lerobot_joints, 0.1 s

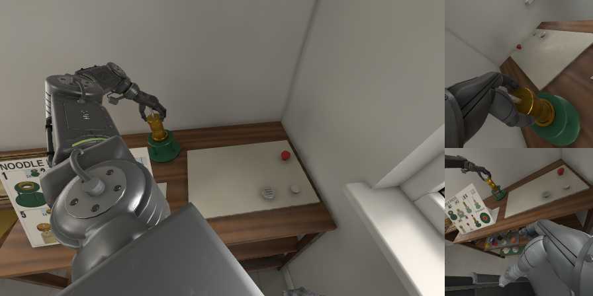R joints 8 47 -41 136 83 -67 40, 204 -28 1015, -79 44 -42, 60 70 -38, 81, tips 13 -10 103, 18 89 104, 3 89 105, -11 90 102, -24 88 86. L joints 93 93 -122 38 151 -78 -104, 275 708 1020, 0 1 -100, -82 57 0, 52, tips 14 -6 105, 20 -71 105, 5 -72 105, -9 -36 47, -18 -35 43. Torso joints 830. Base. Head 50 47. Camera 102 62 1500, 43 52 -73, 77 -64 0
{"right_j1.pos": 7.8, "right_j2.pos": 46.8, "right_j3.pos": -41.1, "right_j4.pos": 136.2, "right_j5.pos": 83.3, "right_j6.pos": -67.3, "right_j7.pos": 40.2, "right_grip.pos": 100, "right_thumb_x.pos": 12.6, "right_thumb_y.pos": -10.3, "right_thumb_z.pos": 103.3, "right_index_x.pos": 17.7, "right_index_y.pos": 89.0, "right_index_z.pos": 104.3, "right_middle_x.pos": 3.3, "right_middle_y.pos": 89.5, "right_middle_z.pos": 105.3, "right_ring_x.pos": -10.5, "right_ring_y.pos": 89.9, "right_ring_z.pos": 102.2, "right_little_x.pos": -23.6, "right_little_y.pos": 87.8, "right_little_z.pos": 85.8, "left_j1.pos": 93.1, "left_j2.pos": 93.1, "left_j3.pos": -122.3, "left_j4.pos": 38.2, "left_j5.pos": 151.4, "left_j6.pos": -77.6, "left_j7.pos": -103.6, "left_grip.pos": 65, "left_thumb_x.pos": 13.9, "left_thumb_y.pos": -6.4, "left_thumb_z.pos": 104.6, "left_index_x.pos": 20.4, "left_index_y.pos": -71.3, "left_index_z.pos": 105.3, "left_middle_x.pos": 5.4, "left_middle_y.pos": -71.7, "left_middle_z.pos": 105.3, "left_ring_x.pos": -8.8, "left_ring_y.pos": -35.5, "left_ring_z.pos": 46.9, "left_little_x.pos": -18.1, "left_little_y.pos": -34.9, "left_little_z.pos": 42.8, "t1.pos": 830.3, "forward.pos": 0.0, "left.pos": 0.0, "turn_left.pos": 0.0, "pan.pos": 50.4, "tilt.pos": 47.2}

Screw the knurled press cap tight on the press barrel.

{"right_j1.pos": 7.8, "right_j2.pos": 46.7, "right_j3.pos": -41.1, "right_j4.pos": 136.2, "right_j5.pos": 83.2, "right_j6.pos": -67.4, "right_j7.pos": 40.3, "right_grip.pos": 100, "right_thumb_x.pos": 12.5, "right_thumb_y.pos": -10.3, "right_thumb_z.pos": 103.3, "right_index_x.pos": 17.8, "right_index_y.pos": 89.0, "right_index_z.pos": 104.3, "right_middle_x.pos": 3.3, "right_middle_y.pos": 89.5, "right_middle_z.pos": 105.3, "right_ring_x.pos": -10.6, "right_ring_y.pos": 89.9, "right_ring_z.pos": 102.2, "right_little_x.pos": -23.7, "right_little_y.pos": 87.8, "right_little_z.pos": 85.8, "left_j1.pos": 92.9, "left_j2.pos": 92.8, "left_j3.pos": -122.7, "left_j4.pos": 37.7, "left_j5.pos": 152.0, "left_j6.pos": -77.7, "left_j7.pos": -103.8, "left_grip.pos": 47, "left_thumb_x.pos": 11.8, "left_thumb_y.pos": -24.0, "left_thumb_z.pos": 102.7, "left_index_x.pos": 19.2, "left_index_y.pos": -61.1, "left_index_z.pos": 104.8, "left_middle_x.pos": 5.3, "left_middle_y.pos": -61.7, "left_middle_z.pos": 103.7, "left_ring_x.pos": -9.0, "left_ring_y.pos": -35.7, "left_ring_z.pos": 46.7, "left_little_x.pos": -17.6, "left_little_y.pos": -34.9, "left_little_z.pos": 42.7, "t1.pos": 830.3, "forward.pos": 0.1, "left.pos": 0.0, "turn_left.pos": 0.0, "pan.pos": 50.3, "tilt.pos": 47.1}
